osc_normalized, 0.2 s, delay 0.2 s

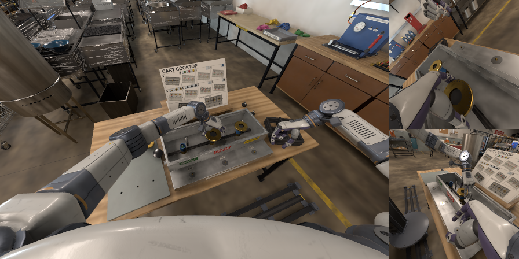R 442 -389 1012, -44 23 -87, 46 89 0, 17, tips 15 24 124, 15 70 125, 6 43 74, -10 40 66, -21 39 59. L 576 -110 904, 1 2 -100, -5 100 2, 96, tips 15 13 123, 24 -106 124, 7 -106 125, -10 -41 61, -22 -40 55. Base. Head 0 52. Camera 125 0 1524, 62 0 -79, 0 -100 0

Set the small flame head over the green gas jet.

[0.000, 0.000, 0.000, 0.000, 0.000, 0.000, 0.64, 0.000, 0.000, 0.000, 0.000, 0.000, 0.000, 0.000, 0.000, 0.000, 0.000, 0.000, 0.000, 0.000, 0.000, 0.000, -0.001, 0.006, 0.090, 0.000, 0.000, 0.000, -1.00, -0.001, -0.022, 0.006, 0.000, 0.023, 0.006, 0.000, 0.017, 0.001, 0.000, 0.000, 0.000, 0.000, 0.000, 0.000, 0.000, 0.000, 0.000, 0.000, 0.000]
